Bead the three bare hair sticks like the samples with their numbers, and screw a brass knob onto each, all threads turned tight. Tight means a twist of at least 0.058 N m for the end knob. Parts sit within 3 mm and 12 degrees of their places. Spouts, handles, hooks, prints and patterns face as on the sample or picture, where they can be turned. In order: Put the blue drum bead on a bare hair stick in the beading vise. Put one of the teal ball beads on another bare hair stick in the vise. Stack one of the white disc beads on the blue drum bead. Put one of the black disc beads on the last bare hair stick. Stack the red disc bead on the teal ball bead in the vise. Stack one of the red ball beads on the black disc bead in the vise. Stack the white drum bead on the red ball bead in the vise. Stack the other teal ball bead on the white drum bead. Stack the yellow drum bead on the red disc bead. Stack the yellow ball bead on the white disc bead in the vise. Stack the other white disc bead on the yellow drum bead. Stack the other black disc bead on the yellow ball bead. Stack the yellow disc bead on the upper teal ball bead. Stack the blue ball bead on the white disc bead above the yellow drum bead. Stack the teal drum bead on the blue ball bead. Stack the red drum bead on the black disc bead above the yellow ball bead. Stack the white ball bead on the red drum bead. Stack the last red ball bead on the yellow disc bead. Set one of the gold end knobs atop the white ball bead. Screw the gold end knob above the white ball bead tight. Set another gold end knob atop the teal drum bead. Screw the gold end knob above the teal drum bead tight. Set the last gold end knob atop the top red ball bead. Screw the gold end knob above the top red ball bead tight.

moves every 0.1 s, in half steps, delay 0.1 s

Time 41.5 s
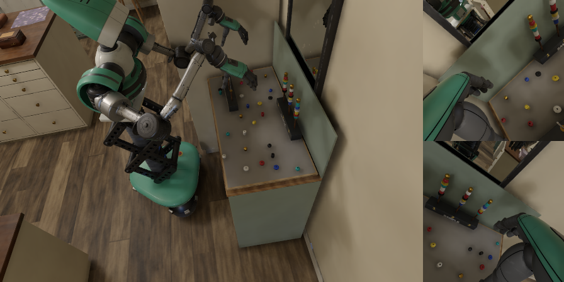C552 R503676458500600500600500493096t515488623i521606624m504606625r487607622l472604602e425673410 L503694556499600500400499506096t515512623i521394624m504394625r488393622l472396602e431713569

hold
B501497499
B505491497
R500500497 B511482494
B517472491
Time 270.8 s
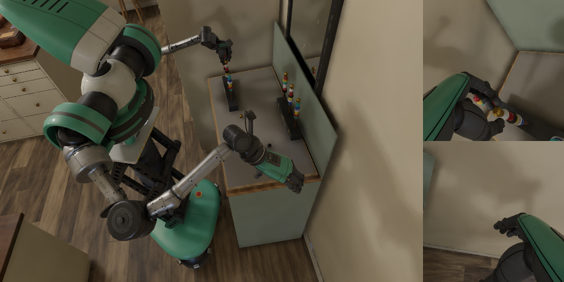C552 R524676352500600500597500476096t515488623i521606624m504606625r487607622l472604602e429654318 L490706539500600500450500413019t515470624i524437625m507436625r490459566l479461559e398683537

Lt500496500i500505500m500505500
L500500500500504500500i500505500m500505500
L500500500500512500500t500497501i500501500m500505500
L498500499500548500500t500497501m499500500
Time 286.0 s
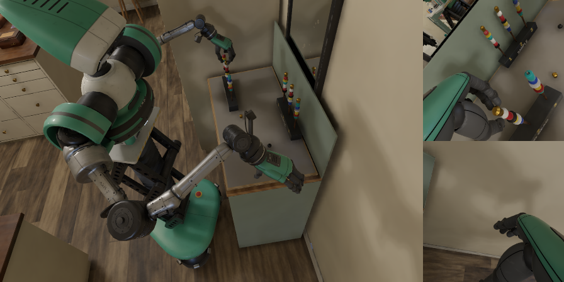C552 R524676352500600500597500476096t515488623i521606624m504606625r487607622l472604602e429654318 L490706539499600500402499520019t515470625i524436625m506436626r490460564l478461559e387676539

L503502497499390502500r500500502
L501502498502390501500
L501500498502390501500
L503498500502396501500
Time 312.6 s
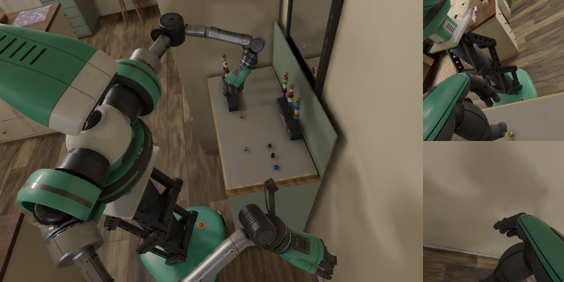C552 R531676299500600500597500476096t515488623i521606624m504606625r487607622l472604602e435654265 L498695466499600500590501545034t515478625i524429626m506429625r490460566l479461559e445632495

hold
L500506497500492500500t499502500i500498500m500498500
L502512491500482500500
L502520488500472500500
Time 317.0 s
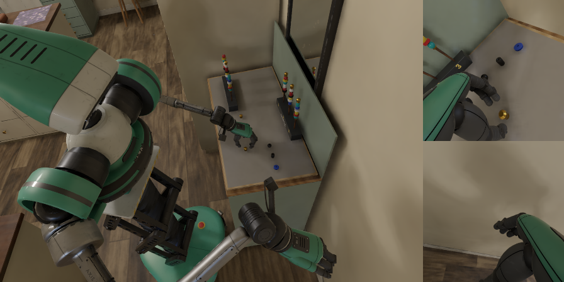C552 R531676299500600500597500476096t515488623i521606624m504606625r487607622l472604602e435654265 L504755441499600500400499506038t515479625i524427626m506427626r490460566l479461559e403691476

L500510500500498500500t500496500i500505500m500503500
L501520498t500494500i500507500m500505500
L500522500t500494500i500507500m500505500
L500518500t500494500i500507500m500506500
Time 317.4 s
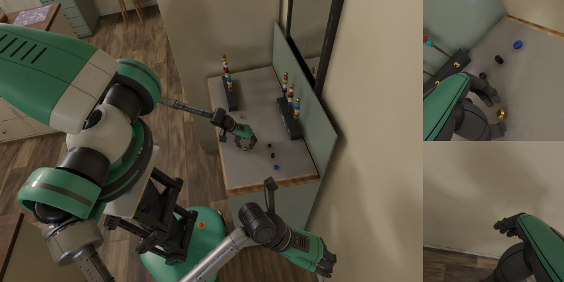C552 R531676299500600500597500476096t515488623i521606624m504606625r487607622l472604602e435654265 L504757441499600500400499505029t515475625i524432626m506430626r490460566l479461559e403692475

L500514500t500495500i500507500m500505500
Lt500495500i500507500m500506500
L500502500501502498500t500495500i500507500m500506500
Lt500495500i500507500m500506500
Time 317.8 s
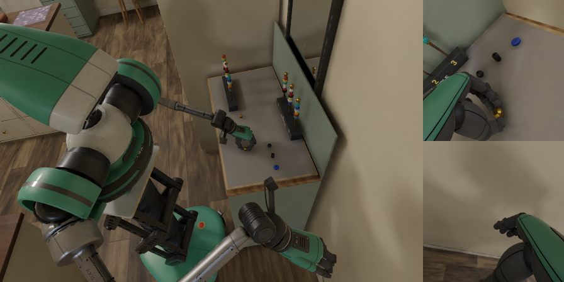C552 R531676299500600500597500476096t515488623i521606624m504606625r487607622l472604602e435654265 L504760441499600500400499505016t515469625i524440626m506437626r490460566l479461559e403693474

L499500502500500500500t500499499i500508499m500506499
L500500500500498500500i499502499m500506500
L500500500m500505500
L500496500i499502499m501500500
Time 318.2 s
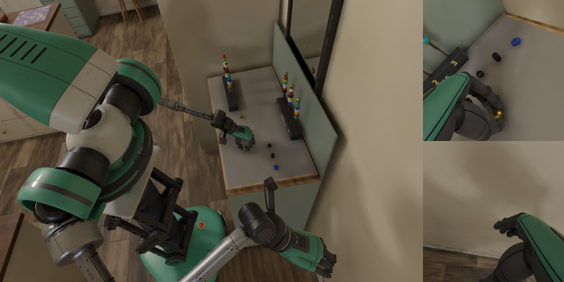C552 R531676299500600500597500476096t515488623i521606624m504606625r487607622l472604602e435654265 L504760441500600500400500505011t514470625i524444626m506444626r490460566l479461559e403693474

L500480500t501492498i499507498m500501498r500500499
L500462503t501488497i499509497m500503497r500500497l500500497
L497444516500496500500t501488497i498508498m499504498l501500497
L494432533499490502500r500500497
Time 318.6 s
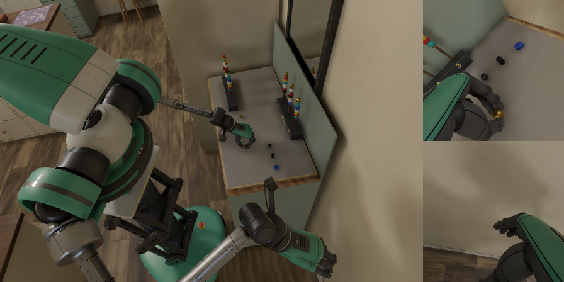C552 R531676299500600500597500476096t515488623i521606624m504606625r487607622l472604602e435654265 L504755442500600500400500504009t514469624i525445626m506444625r490460564l479461558e403692475

L492428555499484502500t501488497m500504498r500500497l501499498
L489430574502480501500t502487497i498509497m500505498r500500497l500500498
L488432585502478501500t502485496i498510496m500506497r500500497l500500498
L488434588500478500500r500500497l500500498
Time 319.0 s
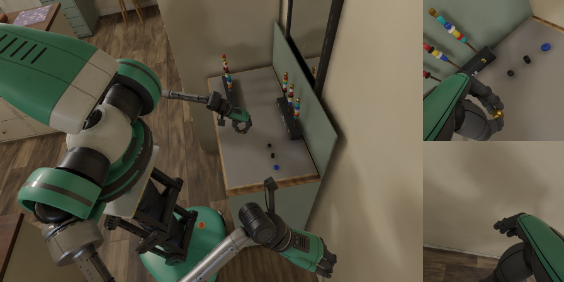C552 R531676299500600500597500476096t515488623i521606624m504606625r487607622l472604602e435654265 L502739455499600500400499492009t514468624i524445626m506444625r490460561l479460555e398686480

L488436588500480500500l500499498
L488436588502480501500r500499498l500499498
L488438588502478501500
L488438588500478500500e487482507
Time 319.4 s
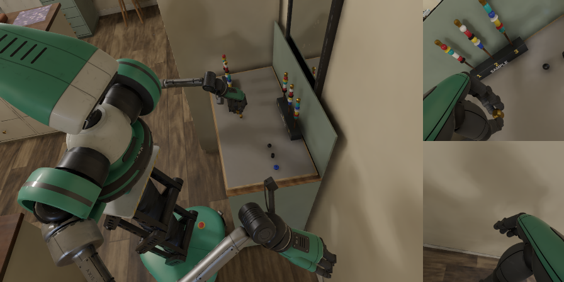C552 R531676299500600500597500476096t515488623i521606624m504606625r487607622l472604602e435654265 L499725474499600500403499476008t513468624i525446626m506444625r491460558l479460553e393681482

L487440590500480500500t503485496r499499499l500499499
L488438591502480501500
L488440591502478501500
L488440591500478500500t504485495r500499499
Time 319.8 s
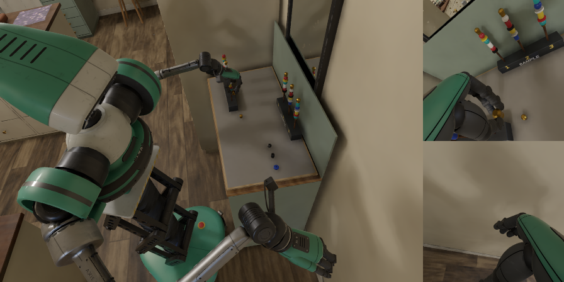C552 R531676299500600500597500476096t515488623i521606624m504606625r487607622l472604602e435654265 L496712493499600500408499462008t513468624i525446626m506444625r490459557l478459552e390678483

L488446591500480500500
L488452588502480501500e510484516
L489468571502484501500
L493486551500488500500
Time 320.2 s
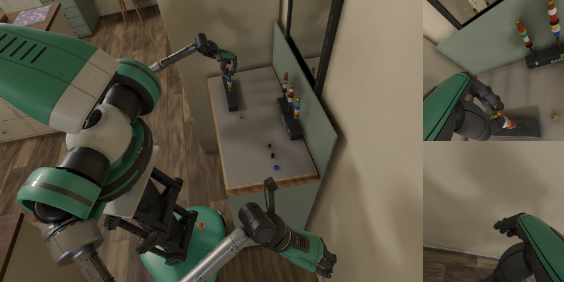C552 R531676299500600500597500476096t515488623i521606624m504606625r487607622l472604602e435654265 L494701512499600500415499448008t514468624i525446626m506444625r490458556l478458551e392676485

L497496526
hold
L500500500503500500500
hold
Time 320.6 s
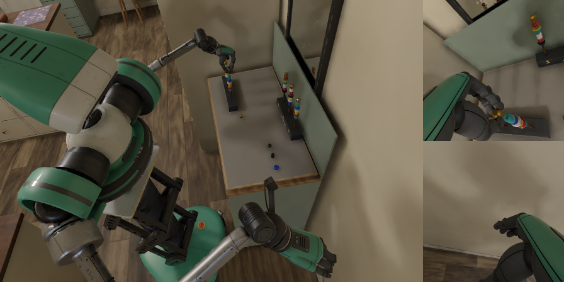C552 R531676299500600500597500476096t515488623i521606624m504606625r487607622l472604602e435654265 L493700517499600499416499445008t514468624i525446626m506444625r490458556l478458551e393675486

hold
L498508499
L498516499
L500518500
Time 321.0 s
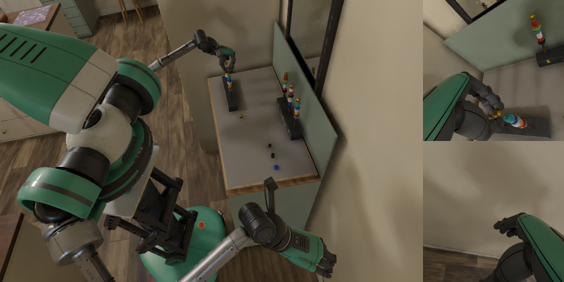C552 R531676299500600500597500476096t515488623i521606624m504606625r487607622l472604602e435654265 L493702517499600500416500445008t514468624i525446626m506444625r490458556l478458551e393676486

L500514500
L500510500
L500508500
L500506500
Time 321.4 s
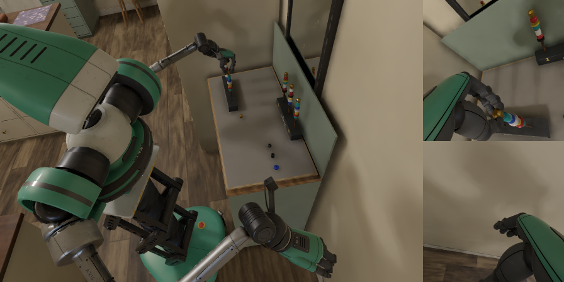C552 R531676299500600500597500476096t515488623i521606624m504606625r487607622l472604602e435654265 L493705517499600500416500445008t514468624i525446626m506444625r490458556l478458551e392676485

L497506500
hold
hold
hold
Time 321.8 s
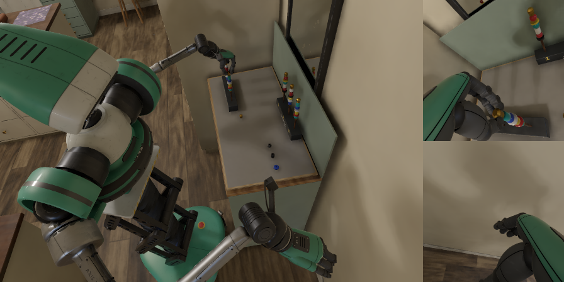C552 R531676299500600500597500476096t515488623i521606624m504606625r487607622l472604602e435654265 L493706517499600500416500445008t514468624i525446626m506444625r490458556l478458551e392677485

hold
hold
hold
L500498497
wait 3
L500498497499540502500
L500500497499580502500
L500500497500598500500
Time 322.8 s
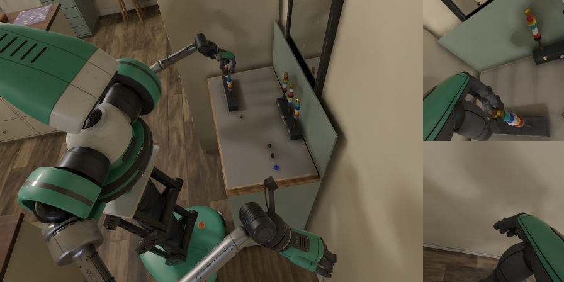C552 R531676299500600500597500476096t515488623i521606624m504606625r487607622l472604602e435654265 L493706517499600500411499454008t514468624i525446626m506444625r490458556l478458551e392676485

L497500497500598500500
L497500497498598499500
L500500497498598499500t505486496i497510496r500499499l500500499
L498500496500598500500
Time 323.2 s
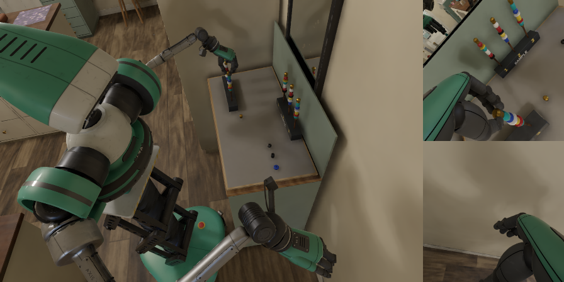C552 R531676299500600500597500476096t515488623i521606624m504606625r487607622l472604602e435654265 L493706516499600500403499523008t514468624i525446626m506444625r490458556l478458551e397672490

L497498497500598500500
L497500497500598500500
L497500497500598500500
L497498497500598500500e582438520
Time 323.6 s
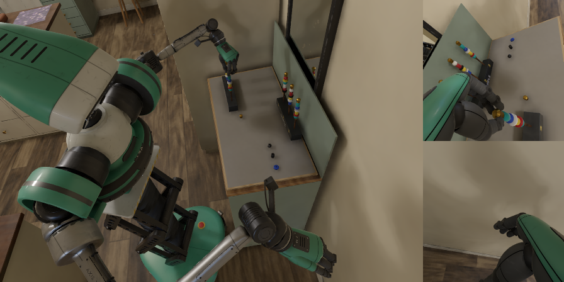C552 R531676299500600500597500476096t515488623i521606624m504606625r487607622l472604602e435654265 L493706516499600500443500582008t514469624i525446626m506444624r490457556l478458551e412665496

L497500500500598500500
L497500500502598501500
L497498500500590500500
L497498500500556500500
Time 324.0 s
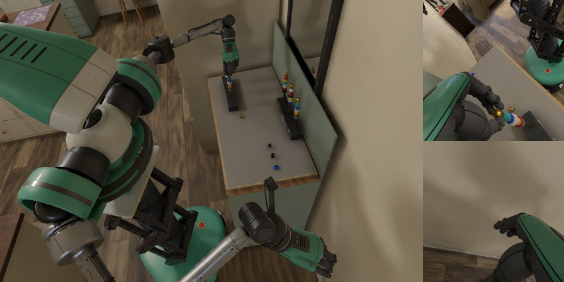C552 R531676299500600500597500476096t515488623i521606624m504606625r487607622l472604602e435654265 L492706516499600500511500599008t515469624i525446626m506445624r490457556l478458551e429652499

L497498500500520500500
L497498500500504500500t502484495m499504498
hold
hold
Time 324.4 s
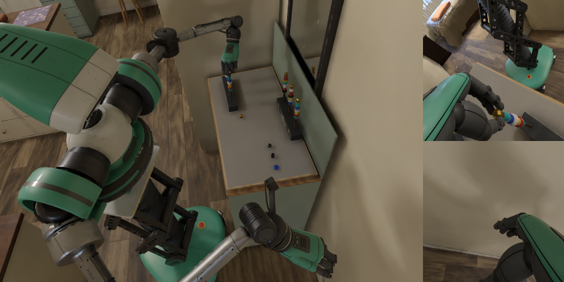C552 R531676299500600500597500476096t515488623i521606624m504606625r487607622l472604602e435654265 L492706516499600500536501593009t515469624i525446626m506445624r490457556l478458551e435646498

L499498502500498500500t502488497i498507498m500503499
L500498503500490500500t501496499i499502499m500501499
L500498503501452498500t500501500i500499500m501500500e463532504
L499498502501412498500t500502500i500499500m500499500
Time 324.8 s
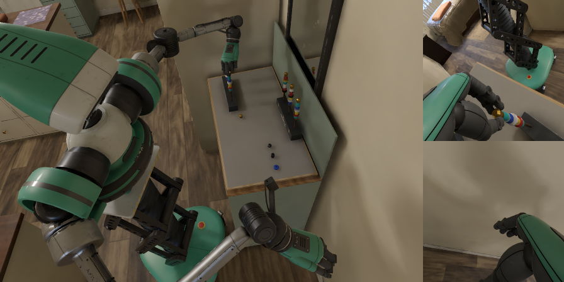C552 R531676299500600500597500476096t515488623i521606624m504606625r487607622l472604602e435654265 L492706516499600500534501594009t515468624i525445626m505444625r490457556l478458551e435646498

L497498503500390500500t500502500i500499500m500498500
L497498503500386500500t500503500i500498499m500498499e403576486
L497500500500388500500t500504500i500494499m500496499r500501502l500501501
L498500499500388500500t500501500i500491499m500496499l501503503
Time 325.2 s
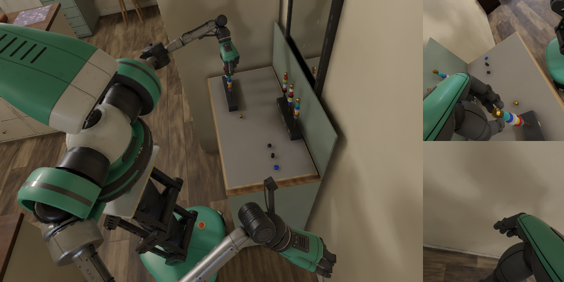C552 R531676299500600500597500476096t515488623i521606624m504606625r487607622l472604602e435654265 L492706517499600500463500593014t515471624i525443626m506440625r490457556l478458551e418661497

L500498497500388500500t501498500i499492500m500497500r500501505l500501504e407546466
L500498497500388500500i499497500l501501503
L500500497500388500500m500500501r500501507l501500506
L500500497500388500500
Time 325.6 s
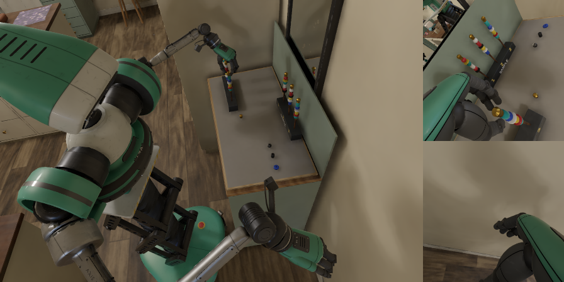C552 R531676299500600500597500476096t515488623i521606624m504606625r487607622l472604602e435654265 L492705517498600500407499535021t515471624i524435625m506436625r490459560l478460554e398671490

L501500496500388500500r500501504e474540466
L504500495500388500500
L505500497500388500500r500500501l500500501
L504500498500388500500
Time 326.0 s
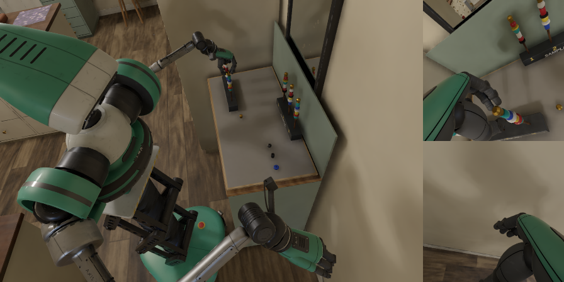C552 R531676299500600500597500476096t515488623i521606624m504606625r487607622l472604602e435654265 L492705516499600500411499455019t515470624i524436625m506436626r490460565l479461559e392678484

L503502500500386500500e560506515
L501500498500394503500
L500500500502432504500e552492519
hold
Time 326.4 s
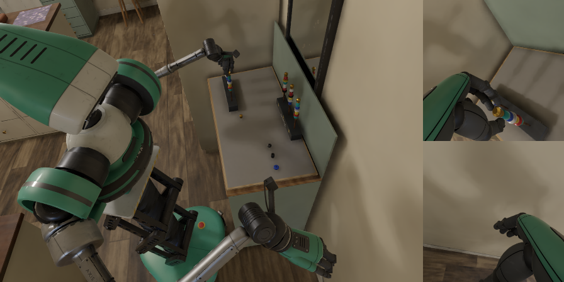C552 R531676299500600500597500476096t515488623i521606624m504606625r487607622l472604602e435654265 L492705516501600500470500405019t515470624i524436625m506436626r490459566l479461560e402681486

L498502499500496503500
L498500499
hold
hold
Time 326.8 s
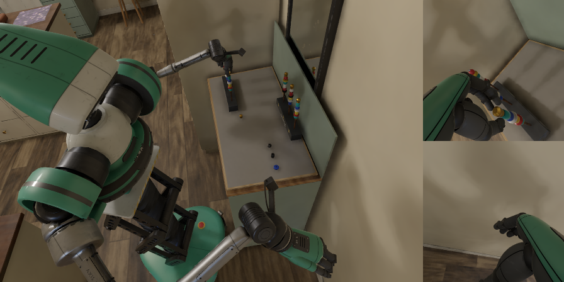C552 R531676299500600500597500476096t515488623i521606624m504606625r487607622l472604602e435654265 L492705516500600501481500402019t515470624i524436625m506436626r490459566l479461560e405680487

hold
hold
L502502501
hold
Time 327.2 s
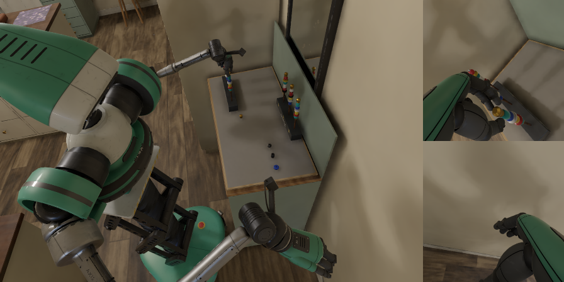C552 R531676299500600500597500476096t515488623i521606624m504606625r487607622l472604602e435654265 L492705516499600500481500402019t515470624i524436625m506436626r490459566l479461560e405680487

hold
hold
L501500498500502500500t500495500i500505500m500505500
hold
L498500499500504500500t500495500i499505500m500506500
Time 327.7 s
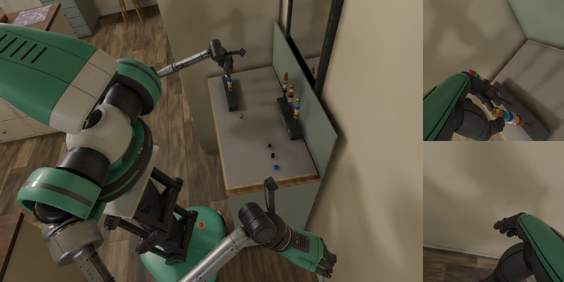C552 R531676299500600500597500476096t515488623i521606624m504606625r487607622l472604602e435654265 L493706516499600500481500402015t515468624i524438625m506438626r490459566l479461560e405680487

L498500499500512500500t500495500i499505500m500500499
L498500499497548500500t499500500i500503500
L497500500497586500500t500495498i500502499m500505498l500500499
L497500500500608500500t501490496i499504498m500508497r500500497l500500497e432486489
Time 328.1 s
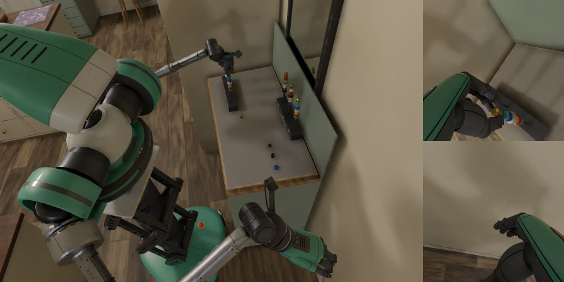C552 R531676299500600500597500476096t515488623i521606624m504606625r487607622l472604602e435654265 L493706516499600499458499409011t515466625i524441626m506438625r490459566l479461560e402680486

L497500500501612498500t501485495i498506498m500510497
L497498500500612497500t501486496r500500497l501500497
L499498502500612497500i499506498r500500497l501499498
L500500503498612499500l501499498
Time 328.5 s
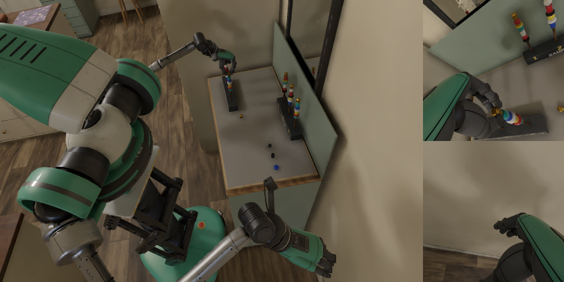C552 R531676299500600500597500476096t515488623i521606624m504606625r487607622l472604602e435654265 L492706516498600500405498469009t516464624i523441626m506440626r490460563l479461556e391676485

L500500503498612499500t500487495r500500497l500500498
L500500503498612499500r500500497l500500498
L502500501498614499500
L502498501500614500500m500508497r500499497l500499498
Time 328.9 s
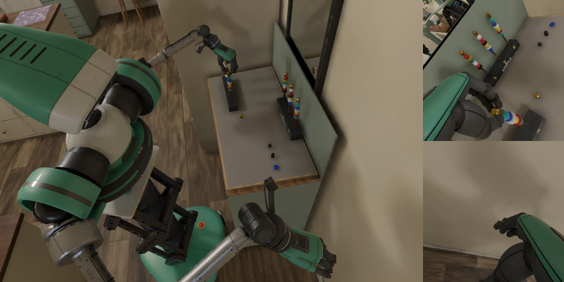C552 R531676299500600500597500476096t515488623i521606624m504606625r487607622l472604602e435654265 L492706517499600500412499548009t516465624i524442625m506441626r491460559l479460554e399671491

L502498501500612500500
L503500500500612500500
L503500500500612500500m500507497r499499499l500499499e600422519
L503498500502612501500
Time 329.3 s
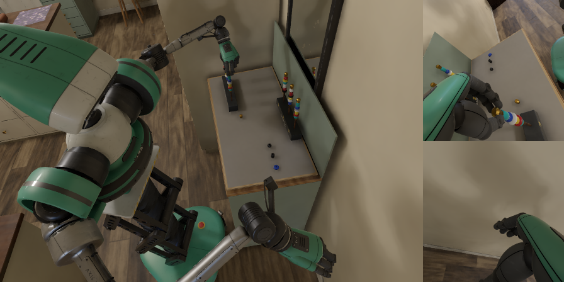C552 R531676299500600500597500476096t515488623i521606624m504606625r487607622l472604602e435654265 L492706517500600500476500597009t517466624i524442625m506441626r491459557l479459552e419661497

L503498500502606501500
L502498501500566500500t498486495r500499499
L500498500500524500500
hold
